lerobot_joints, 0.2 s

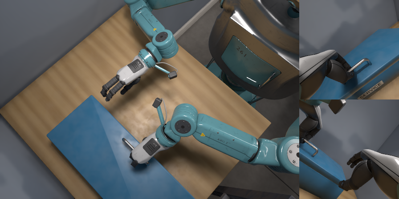R joints 53 49 -43 135 -4 -85 64, 571 -240 1006, 66 -10 -74, 73 -13 67, 57, tips 14 11 124, 22 83 126, 4 83 125. L joints 101 4 -85 74 43 -73 76, 656 -58 972, 19 -11 -97, -98 2 -20, 0, tips 15 -42 122, 18 -52 124, 4 -50 123. Torso joints 224. Base. Camera 682 9 1773, -22 -20 -96, -69 72 1
{"right_j1.pos": 52.9, "right_j2.pos": 48.6, "right_j3.pos": -43.4, "right_j4.pos": 135.5, "right_j5.pos": -3.7, "right_j6.pos": -85.0, "right_j7.pos": 64.1, "right_grip.pos": 60, "right_thumb_x.pos": 14.5, "right_thumb_y.pos": 10.9, "right_thumb_z.pos": 124.3, "right_index_x.pos": 21.5, "right_index_y.pos": 83.5, "right_index_z.pos": 125.8, "right_middle_x.pos": 3.7, "right_middle_y.pos": 83.1, "right_middle_z.pos": 125.4, "left_j1.pos": 100.6, "left_j2.pos": 3.9, "left_j3.pos": -84.6, "left_j4.pos": 74.3, "left_j5.pos": 43.4, "left_j6.pos": -73.1, "left_j7.pos": 75.7, "left_grip.pos": 0, "left_thumb_x.pos": 14.9, "left_thumb_y.pos": -41.8, "left_thumb_z.pos": 122.4, "left_index_x.pos": 17.7, "left_index_y.pos": -51.7, "left_index_z.pos": 123.7, "left_middle_x.pos": 3.8, "left_middle_y.pos": -50.2, "left_middle_z.pos": 123.3, "t1.pos": 223.5, "forward.pos": 0.0, "left.pos": 0.0, "turn_left.pos": 0.0}

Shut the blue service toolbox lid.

{"right_j1.pos": 52.9, "right_j2.pos": 48.7, "right_j3.pos": -43.4, "right_j4.pos": 135.5, "right_j5.pos": -3.7, "right_j6.pos": -85.0, "right_j7.pos": 64.1, "right_grip.pos": 60, "right_thumb_x.pos": 14.6, "right_thumb_y.pos": 10.6, "right_thumb_z.pos": 124.3, "right_index_x.pos": 21.5, "right_index_y.pos": 83.6, "right_index_z.pos": 125.8, "right_middle_x.pos": 3.7, "right_middle_y.pos": 83.3, "right_middle_z.pos": 125.5, "left_j1.pos": 100.7, "left_j2.pos": 4.1, "left_j3.pos": -84.5, "left_j4.pos": 74.6, "left_j5.pos": 43.4, "left_j6.pos": -73.2, "left_j7.pos": 75.7, "left_grip.pos": 0, "left_thumb_x.pos": 15.9, "left_thumb_y.pos": -40.8, "left_thumb_z.pos": 122.4, "left_index_x.pos": 20.7, "left_index_y.pos": -52.7, "left_index_z.pos": 123.7, "left_middle_x.pos": 3.8, "left_middle_y.pos": -51.2, "left_middle_z.pos": 123.3, "t1.pos": 223.7, "forward.pos": 0.0, "left.pos": 0.0, "turn_left.pos": 0.0}
